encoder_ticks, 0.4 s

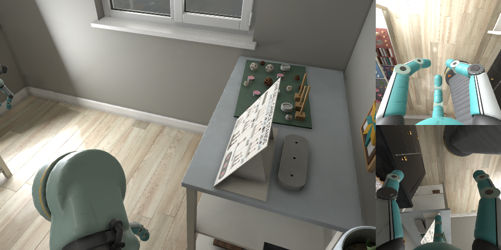R joints 105 37 -77 111 -120 133 119, 424 -157 371, 0 0 -100, 0 100 0, 142, tips 0 -82 147, 71 41 147, -71 41 147. L joints 93 85 -95 46 -123 108 -93, 306 775 200, 0 0 -100, 94 -34 0, 36, tips 0 26 147, 23 -13 147, -23 -13 147. Torso joints 397. Base. Camera 414 -380 857, 43 63 -65, 83 -56 0
3240,2466,1169,3311,684,3564,3403,142,0,-82,147,71,41,147,-71,41,147,3111,3011,966,2573,648,3274,990,36,0,26,147,23,-13,147,-23,-13,147,397,0,0,2048

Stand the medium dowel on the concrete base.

3240,2464,1168,3310,684,3564,3403,142,0,-82,147,71,41,147,-71,41,147,3110,3008,965,2567,650,3273,988,36,0,26,146,22,-13,147,-22,-13,147,397,8,49,2002
